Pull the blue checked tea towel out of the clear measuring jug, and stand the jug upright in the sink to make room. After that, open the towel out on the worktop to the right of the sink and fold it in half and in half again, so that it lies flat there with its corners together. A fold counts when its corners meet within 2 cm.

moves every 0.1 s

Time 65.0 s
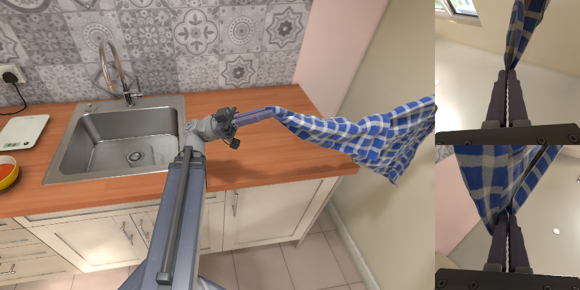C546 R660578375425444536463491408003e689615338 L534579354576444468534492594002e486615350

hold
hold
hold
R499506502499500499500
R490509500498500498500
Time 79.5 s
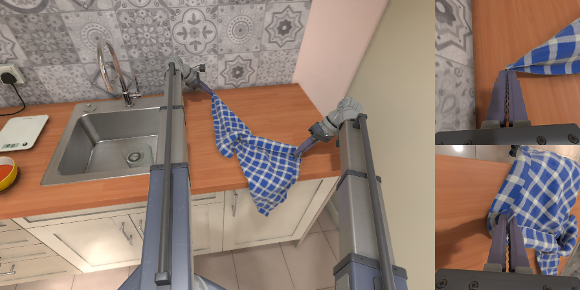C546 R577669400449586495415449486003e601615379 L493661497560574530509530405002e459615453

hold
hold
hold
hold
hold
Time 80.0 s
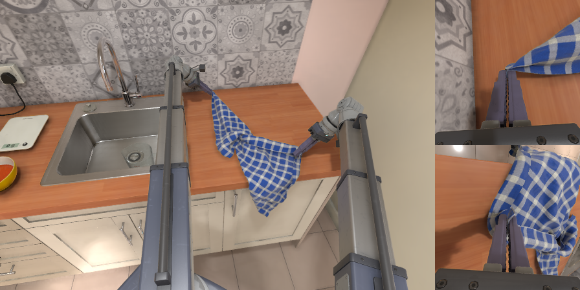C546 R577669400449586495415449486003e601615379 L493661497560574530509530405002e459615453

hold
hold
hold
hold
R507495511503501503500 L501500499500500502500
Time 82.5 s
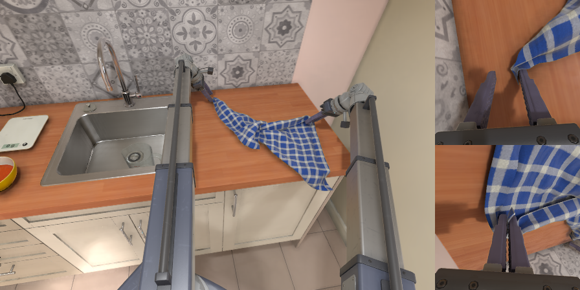C546 R600667446457583535410462478003e618615400 L493669498544587524504524403036e467615458

L497493497503501497500
L494488496506502493500
L490481493509504490500
L489477489511506488500
L491477480513508490500
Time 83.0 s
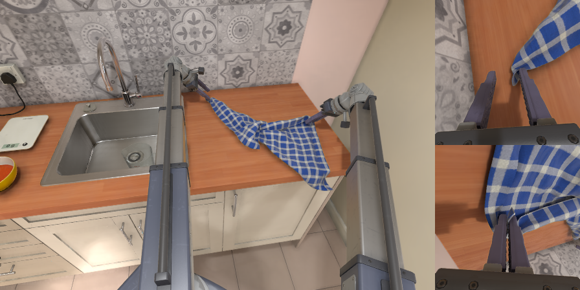C546 R600667446457583535410462478003e618615400 L490663496556577530503534406036e458615451

L494480472514510494500
L499484465515512498500
L500488461515512500500
L502490459514513502500
L502492458514513503500
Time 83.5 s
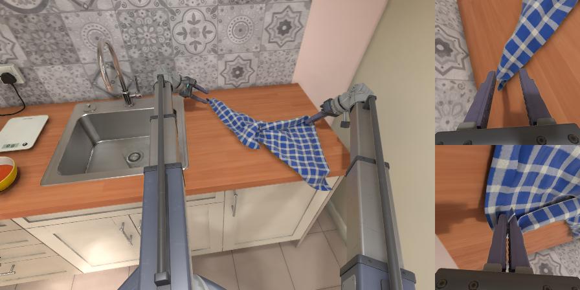C546 R600667446457583535410462478003e618615401 L489656477566566536484559421036e452615431

L502494457514512504500
L503495456514512505500
L504495456514512505500
L504495458513512505500
L503495465511510504500
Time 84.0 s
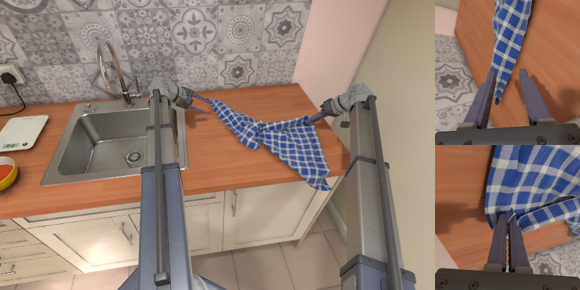C546 R600667446457583535410462478003e618615401 L490654455568563537464573442036e452615409

L502496474508507503500
L501498485504504501500
hold
hold
L500499500500500500500
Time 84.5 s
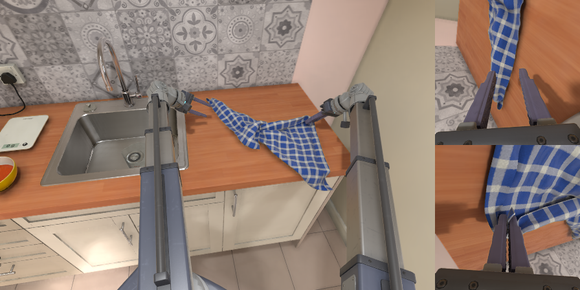C546 R600667446457583535410462478003e618615401 L490654450569562537460575448036e453615402

hold
hold
R501499500503501497500 L510499493497502499500
R501499500507503494500 L521500486494505498500
R500499499509504490500 L531501480490508498500
R500498499510505487500 L537502476488509498500
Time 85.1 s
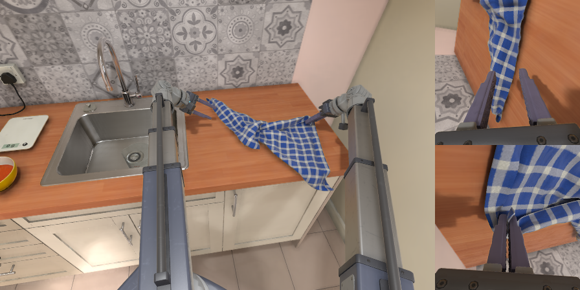C546 R600667446464583543407471478003e614615396 L498655446572564528458572444036e457615404

R500498499510505485500 L539502475487510499500
R500498499509506483500 L540502474486510500506
R501498499507506482500 L539503475486510501500
R500498499504506482500 L537503476486510502500
R501499499502506482500 L535503477486510503500
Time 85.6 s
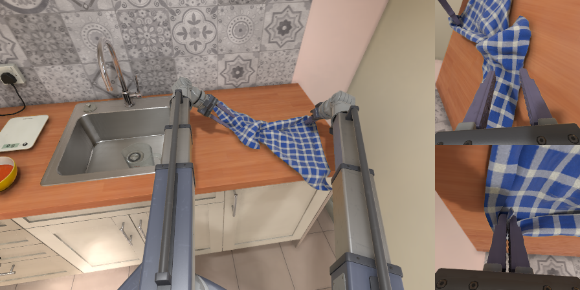C546 R600667446493583556401502485003e598615387 L517657434574567499448557437042e472615409

R500499500500505482500 L532503479486509504500
R501499500498505483500 L527503482487509505500
R500498499496506483500 L524504485487508507500
R500498499495506483500 L520505487488508508500
R500499499492505484500 L517505488489507509500
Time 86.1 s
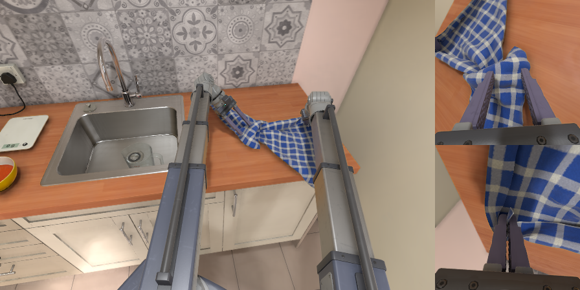C546 R600667446523583551405531494003e581615390 L531659426565571473433536435042e489615417

R501499499490505485500 L514505490491506509500
R501499499489506485500 L512505492493505509500
R501498499487506487500 L511506492495505509500
R500498499486506489500 L510506493497504509500
R501498499488505492500 L509504493497504508500
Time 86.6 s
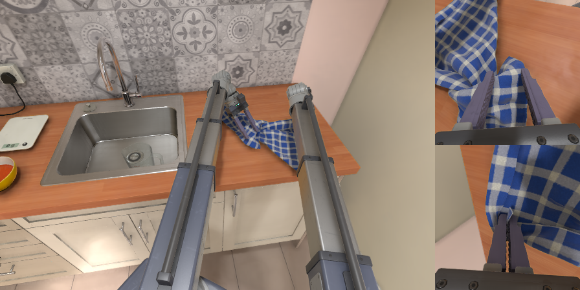C546 R600667446545583533414550494003e568614402 L536662422551576459424518438042e502614422

R500498499491503495500 L507503495498503507500
R500498498495502497500 L504501497499502504500
L501499498499501502500
R501498498500500500500 L500498499
R501499499
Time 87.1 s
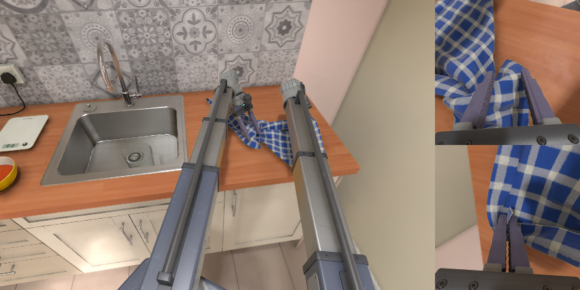C546 R600666446552582522417555492003e565615407 L539664421543578455420509440042e507615424

hold
hold
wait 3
L500502495502500502500
L500506493504500505500
L501511492506501508500
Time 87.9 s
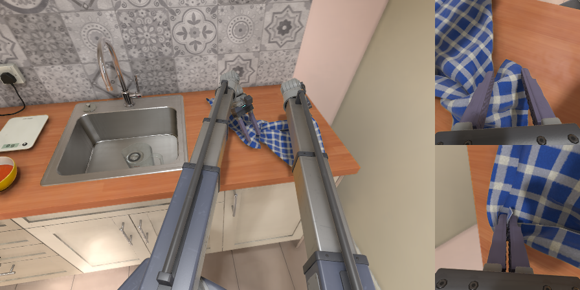C546 R600667446552583522417555492003e566615407 L538665420541581457420508440042e509615421

L501514494508501511500
L501515497509501512500
L500513499510501512500
L500510499508501510500
L500506499506500507500
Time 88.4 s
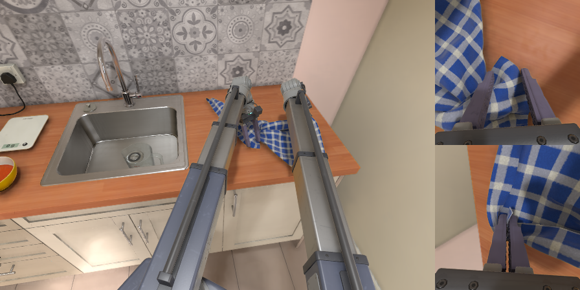C546 R600667446552583522417555492003e566615408 L539673418523592469418501443042e518615413

L500503499504500504500
hold
L500500499501500500490
L500500499500500500490
L500500499500500500490
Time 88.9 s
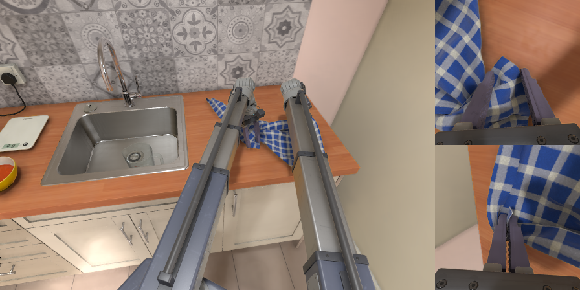C546 R600666447552583522417555492003e566615408 L539673419520594472418501443042e519615412

L501500500500500500490
L501500500500500500490
L501500500500500500490
L501500500500499500490
L501500500500499500490
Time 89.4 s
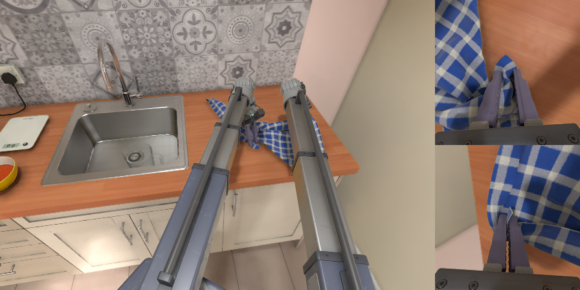C546 R600666447552583522417555492003e566615408 L539673419520594472418500443015e519615413

L501500500501500500492
L501500500501500500493
L500500500500500500495
hold
hold
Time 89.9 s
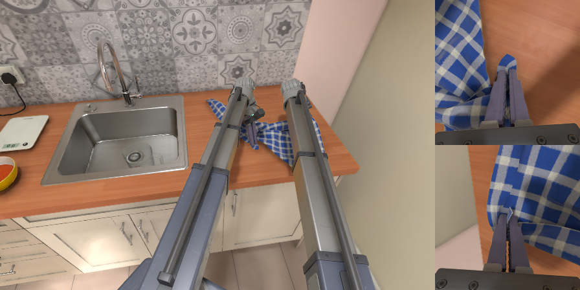C546 R600666447552583522417555492003e566615408 L539673419521594472418501443004e519615413

hold
hold
L499500499500500501490
hold
hold
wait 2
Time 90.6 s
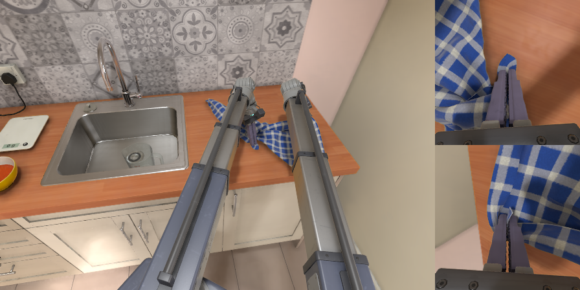C546 R600666447552583522417555492003e566615408 L539673419521594472418501443003e519615413

R501500500500497500500 L499498500499499496500
R502500501500493500500 L500494501499498491500
R502499500500490500500 L501490502499498486500
R501498499501488501500 L502485502500498483500
R501497499501487501500 L502482502501497481500
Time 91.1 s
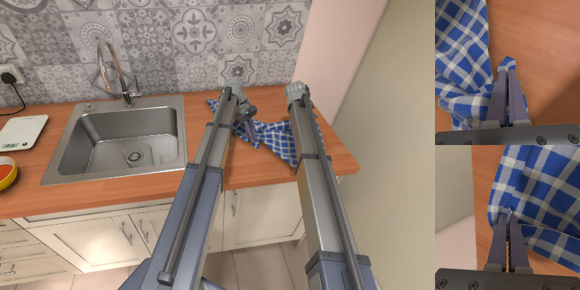C546 R601667447547583530418554480003e568615404 L539670420540587472421517440002e511615412

R502498499501486501500 L502480503502496480500
R502498500501486501500 L502479505504496481500
R503498499501485501500 L503477506504496481500
R502498499501485501500 L504475509505496481500
R502498499501485501500 L504473512505495482500
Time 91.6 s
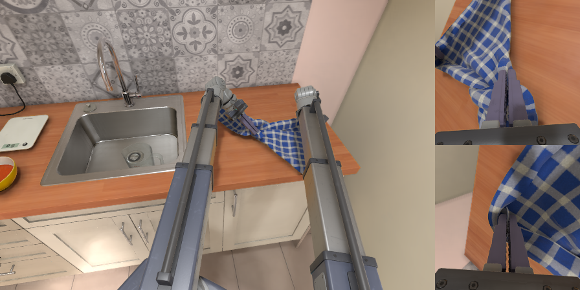C546 R602667447537583542425553460003e574615396 L541659424568571481436545438002e496615410

R502498500501485501500 L505472515505495482500
R502498500501484501500 L506470518504494482500
R502499499501484501500 L508468523504494482500
R502499499501484501500 L508466528504494482500
R503499500501483502500 L512467536504493483500
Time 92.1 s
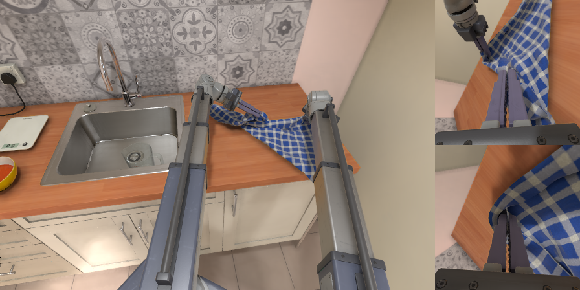C546 R603667447522583551438553442003e583615391 L544644436588547494460566436002e488615413

R502499500500482502500 L516470543504492485500
R503499499500481501500 L520478548503492490500
R503498499501481501500 L522487551502492494500
R502498500501481501500 L525496551502491499500
R503499500500481502500 L526503551502491503500
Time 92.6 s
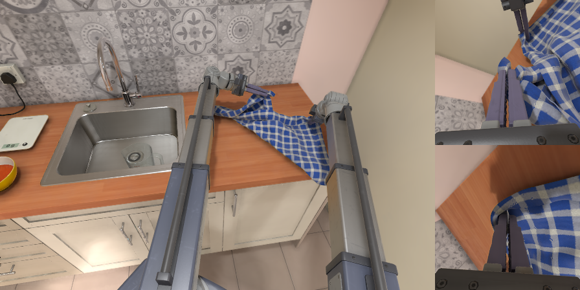C546 R604667447503583556459552425003e594615388 L555638461593536508477573435002e493615429

R502499499500481502500 L526510549502490506500
R503499499500482501500 L526515547501490509500
R502498499500482501500 L527520543500490512500
R502498499500482501500 L528524541500490514500
R502499499500483501500 L526526536500490516500
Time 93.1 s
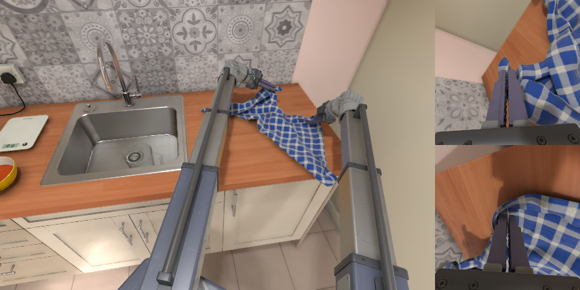C546 R605667447483583553483551416003e606615390 L568648485582553523475569432002e510615444

R502499500499483501500 L525527532500490517500
R502498499499484501500 L524526528499490517500
R503498499500485501500 L522524525499491517500
R501498499500487501500 L518518520500492514500
R501498499500491501500 L512512514500494510500
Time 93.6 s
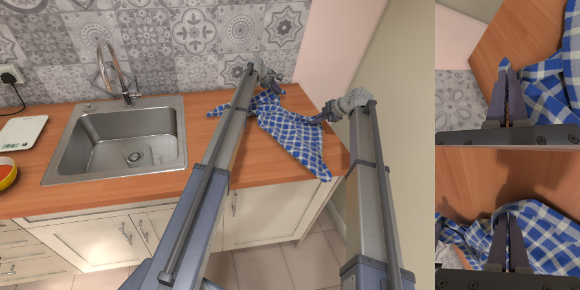C546 R606667448469583546505550414003e615615395 L579660498561572533469560427002e532615452

R500498499500495500500 L506505507500497506500
hold
hold
hold
hold
L500499500502498502500
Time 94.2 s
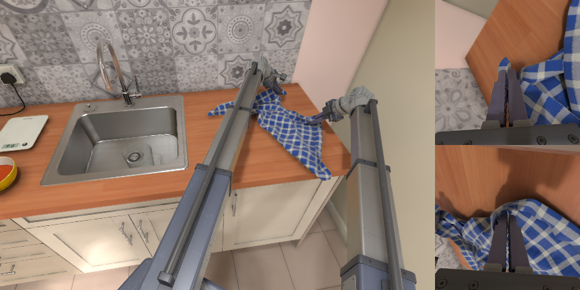C546 R606667448468583546507550414003e617615396 L580662499557574534468559426002e536615454

L500500502505497505500
L501502504507496509500
L501503506508495511500
L501503507508495513500
L500502507507495513500
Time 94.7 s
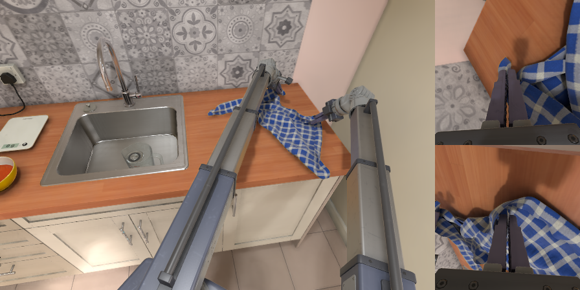C546 R606667448468583546507550414003e617615396 L580664502543578546463562430002e544615450

L500502505507495513500
L500501504506495513500
L500499502
L500498500501499503500
hold
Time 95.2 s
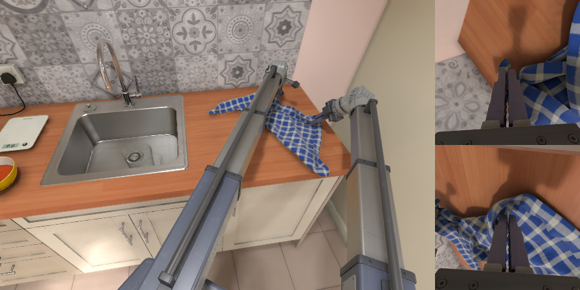C546 R606667448468583546507550414003e616615396 L580665504527580554458560433002e553615447

hold
L500498499500500500540
L500498499500500500540
L500498499500500500540
L500498499500500500540
L500498499500500500536
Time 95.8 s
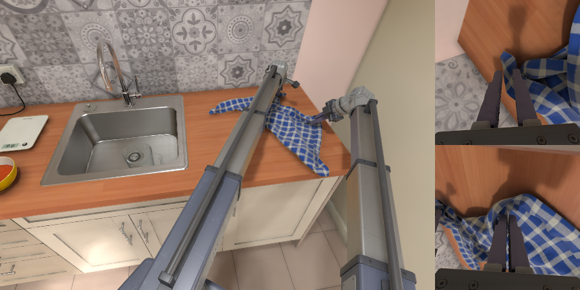C546 R606667448468583546507550414003e617615396 L580665504527580554458560432016e553615447

hold
hold
hold
hold
hold
L498492498503502497500
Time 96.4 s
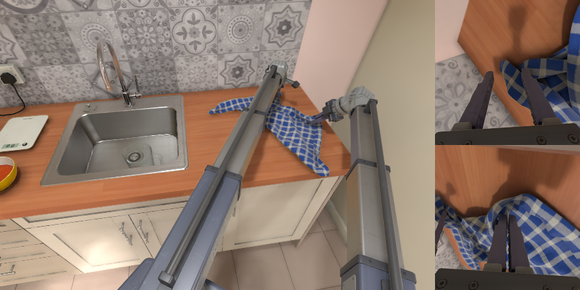C546 R606667448468583546507550414003e617615396 L580665504527580554458560432043e553615447

L496486497506504493500
L492479495509507490500
L490476494511510490500
L485477492511513493500
L479482490511515498500
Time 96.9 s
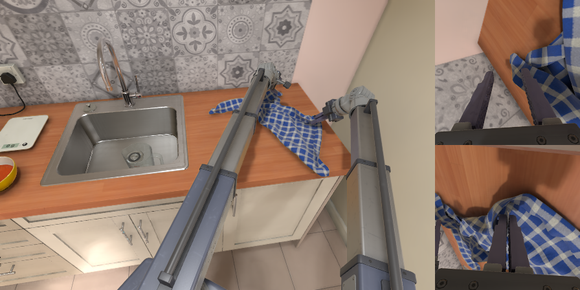C546 R606667448468583546507550414003e617615396 L576657502545567559458575448043e539615441

L476486489511516502500
L476489488510517504500
L476492488510517505500
L475494488510517506500
L475495488510516507500
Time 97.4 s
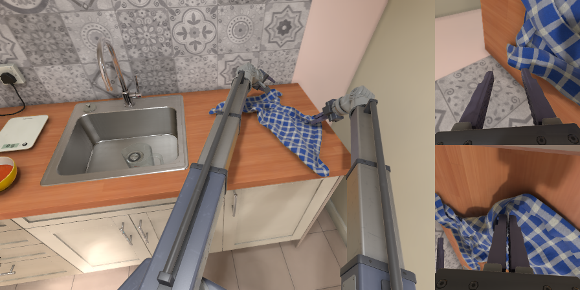C546 R606667448468583546507550414003e617615396 L564652497558560556442578476043e521615438

L476496488510516507500
L476496488510515507500
L476497487511515508500
L475497488511515508500
L475497488511515508500
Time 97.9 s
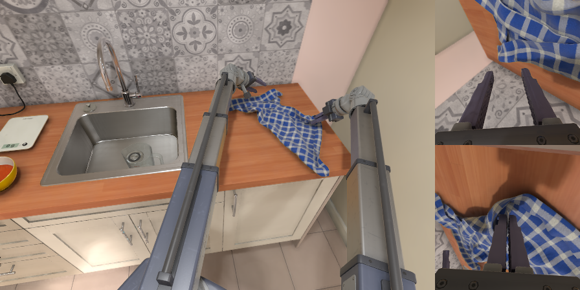C546 R606667448468583546507550414003e617615396 L551651491564558550430571508043e507615435

L475497488511515508500
L477498488511514508504
L476498489511514508500
L476498488511514508500
L475498488512515508500
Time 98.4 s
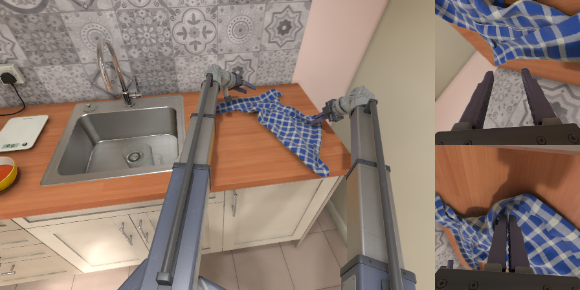C546 R606667448468583546507550414003e617615396 L538651486569558544427556539043e493615433

L477498488512515507500
L476499489511514507500
L476499488511514507500
L475499488512515507500
L476500488512515507500
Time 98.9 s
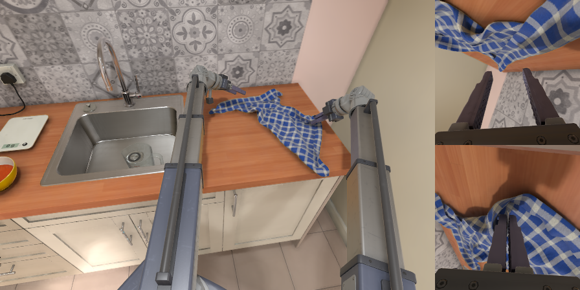C546 R606667448468583546507550414003e617615396 L526651480572558538435537567047e481615431

L476500488511515507500
L476501488511515507500
L475501489511515507500
L475502489510516507500
L475503488510516507500
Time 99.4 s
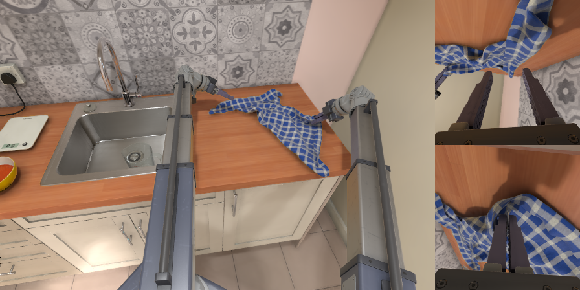C546 R606667448468583546507550414003e617615396 L513653475574560530453515587047e469615431

L476504488509516507500
L476507489508516508500
L476510490506516509500
L477514490504516511500
L479515491502514512500
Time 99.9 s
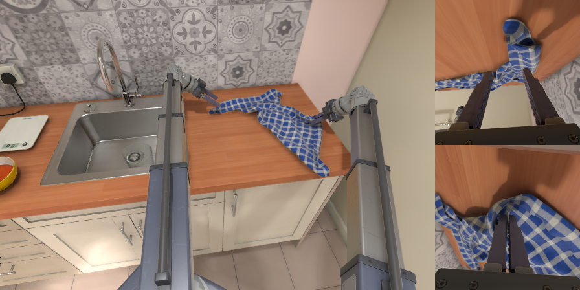C546 R606667448468583546507550414003e617615396 L501658470571568517479498598047e460615434

L484514493501511511500
L488510495500508508500
L494505497499505505500
hold
hold
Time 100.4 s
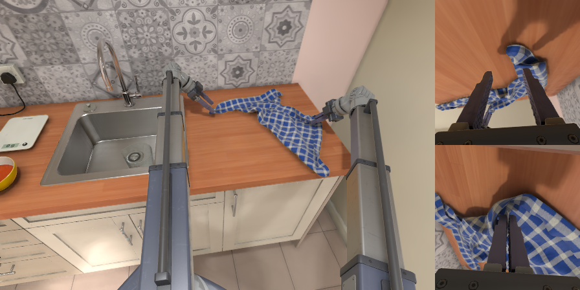C546 R606667448468583546507550414003e617615396 L496663468564576508492496600047e459615438

hold
hold
hold
L501498498
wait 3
L501500502499497501503
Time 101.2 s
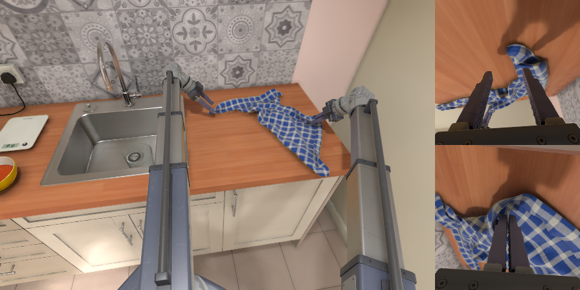C546 R606667448468583546507550414003e617615396 L496663468564576508492496600047e459615438

L502502506498493502500
L502504510496489504500
L502507512495488506500
L501510510495489509500
L501513507496492512500
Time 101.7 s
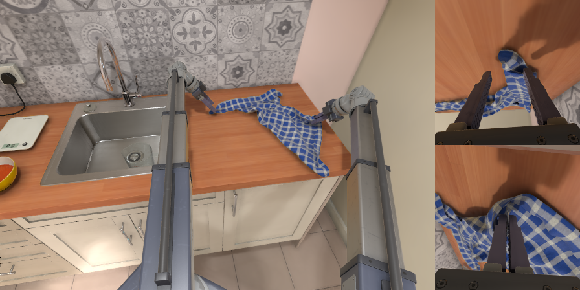C546 R606667448468583546507550414003e617615396 L496666472557581512477501597050e464615440

L501514503497495514500
L501514501498498515500
L500511499498500513500
L500507499498500510500
hold
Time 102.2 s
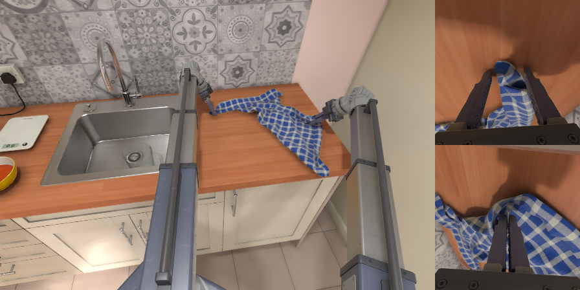C546 R606667448468583546507550414003e617615396 L496673474535593510471500596050e475615442

L501500498500500502500
L500498498
L500498498500500500460
L500498499500500500460
L500498499500500500460
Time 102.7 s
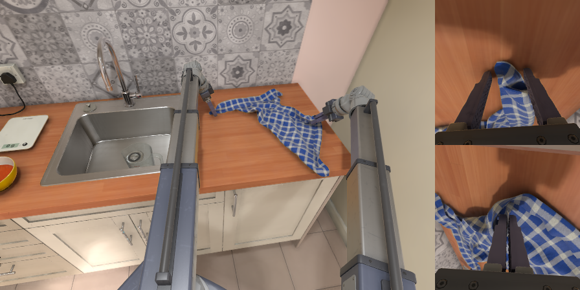C546 R606667448468583546507550414003e617615396 L497674474534594510471500596050e476615442

hold
L500498498500500500460
L500498499500500500490
L500498499500500500490
L501498499500500500491
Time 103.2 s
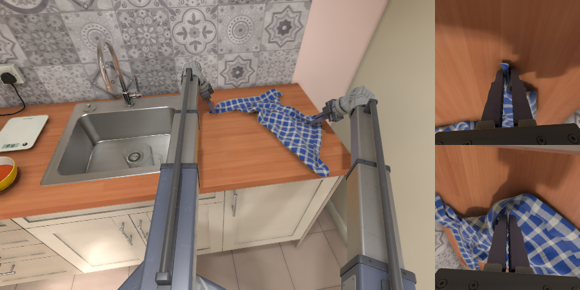C546 R606667448468583546507550414003e617615396 L497673474534594510471500596005e476615442

L501498499500500500495
hold
hold
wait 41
R502496498501504502500 L499495496501497497500
R504492497503508505500 L498492493501494493500
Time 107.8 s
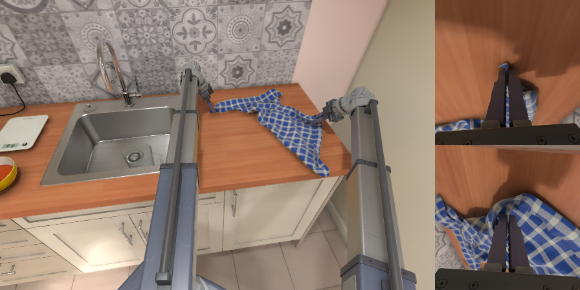C546 R606666448468582547503551414003e617615395 L496673473536592512469500595003e475615441

R506488495504512508500 L496488490500491488500
R506486495505514510500 L497484489499489485500
R506485495504515512500 L496482488498488484500
R507485494504515513500 L497482487497488484500
R508484493503514514500 L497481487496489485500
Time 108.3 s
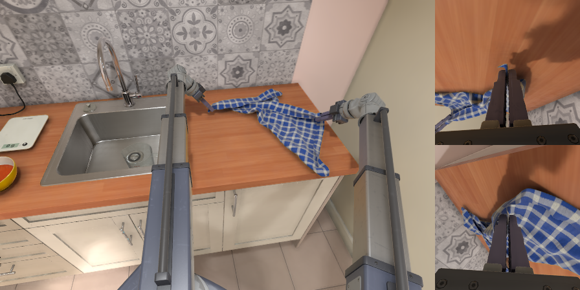C546 R610660446466572561472554421003e620615385 L495666468556581518452514587003e464615433

R507484493503513515500 L498481486494489485500
R507484493502512516500 L497481486492490485500
R507485492501512516500 L498481485491490486500
R508485491500511517500 L498482485491491486500
R507485490500510517500 L499482484490491487500
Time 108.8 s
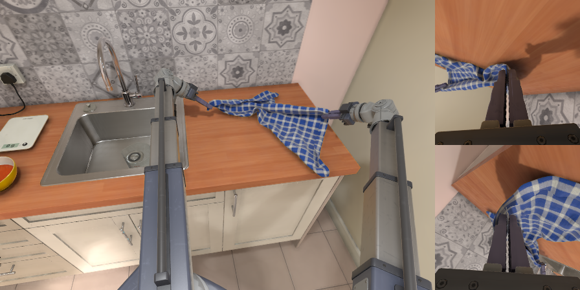C546 R613653442461561569442543430003e625615377 L493657461571568518445538574003e454615425

R507485490499510518500 L499482484490491488500
R507485490499509518500 L499482483489492488500
R507485490498509518500 L500482482489492488500
R507485490498508518500 L500482483488492488500
R507485489498508518500 L500482483488493488500
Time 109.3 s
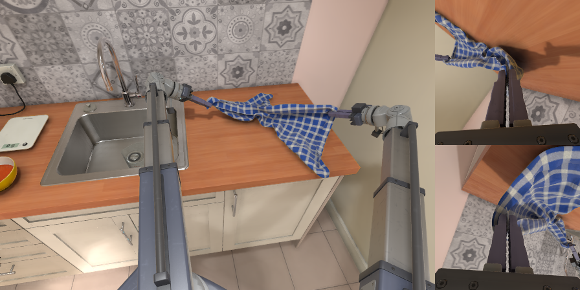C546 R616647438456551574423521439003e632615370 L493650454581556518445561557003e448615418

R507485489498507518500 L499482483488493489500
R507484489498507519500 L500482482487494489500
R508484488497507519500 L500482482486494489500
R508484488497507519500 L500482483486494489500
R507484488497506519500 L500482482486495489500
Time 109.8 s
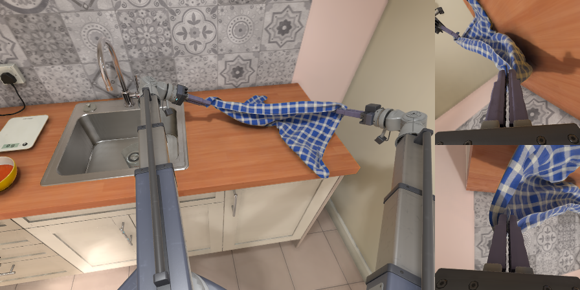C546 R620639432450538578414488451003e637615363 L493641445589542516455584532003e444615411

R507484488497505519500 L501481481486495489500
R507484488497505519500 L501481481486496489500
R507484488496505519500 L501482481485496489500
R508483487496504519500 L501482480485497490500
R508483487496503519500 L502481479485497490500
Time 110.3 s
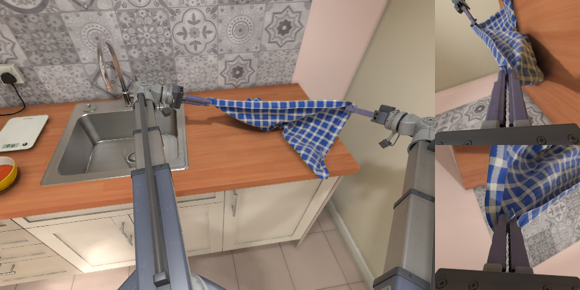C546 R624631426446526580419457460003e643615356 L493633435595528513471595506003e441615403

R507483487496503520500 L503480479484498489500
R507483487496503520500 L503481479484498490500
R508482486496502519500 L502481479484498490500
R508482486496502519500 L503481478484499490500
R507482486496501520500 L503480478484500490500
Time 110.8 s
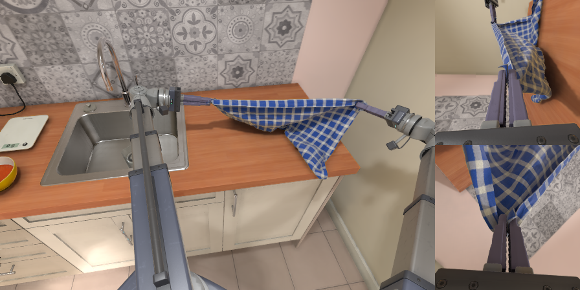C546 R627624421443515581435431467003e648615350 L495625426598516510487597480003e441615395

R507482486496501520500 L504481478484500490500
R508482485496500520500 L504481477483500491500
R508482485496500520500 L504481476483501491500
R508482484496499520500 L504481476483502491500
R508482484495499519500 L505481476484502491500
